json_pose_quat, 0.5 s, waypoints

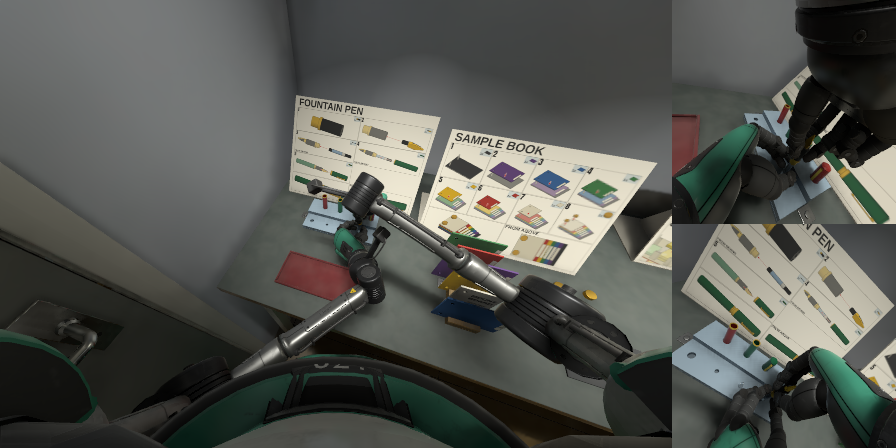R 483 -58 91, 1 -1 -100, 95 -30 1, 1, tips 16 39 124, 24 53 125, 5 56 125, -10 43 56, -22 41 51. L 480 -56 47, 77 -40 -50, -46 -89 1, 9, tips 16 -34 124, 25 -57 126, 7 -59 125, -10 -42 56, -22 -41 51. Base. Head 1 50. Camera 99 2 572, 60 1 -80, 2 -100 0
{"right": {"position": [0.483, -0.058, 0.091], "rotation": [0.004, 0.805, 0.593, 0.000], "gripper": 0.001, "thumb": [0.016, 0.039, 0.124], "index": [0.024, 0.053, 0.125], "middle": [0.005, 0.056, 0.125], "ring": [-0.010, 0.043, 0.056], "little": [-0.022, 0.041, 0.051]}, "left": {"position": [0.480, -0.056, 0.047], "rotation": [0.121, 0.842, -0.204, 0.484], "gripper": 0.009, "thumb": [0.016, -0.034, 0.124], "index": [0.025, -0.057, 0.126], "middle": [0.007, -0.059, 0.125], "ring": [-0.010, -0.042, 0.056], "little": [-0.022, -0.041, 0.051]}, "base": [0.000, 0.000, 0.000], "head": [0.018, 0.874]}

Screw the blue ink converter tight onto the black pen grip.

{"right": {"position": [0.482, -0.059, 0.091], "rotation": [-0.003, 0.401, 0.916, -0.003], "gripper": 0.000, "thumb": [0.017, 0.052, 0.120], "index": [0.022, 0.048, 0.123], "middle": [0.005, 0.049, 0.122]}, "left": {"position": [0.480, -0.057, 0.047], "gripper": 0.013, "thumb": [0.015, -0.033, 0.124], "index": [0.024, -0.062, 0.126], "middle": [0.007, -0.061, 0.125], "ring": [-0.010, -0.040, 0.064], "little": [-0.022, -0.040, 0.057]}, "head": [0.017, 0.874]}
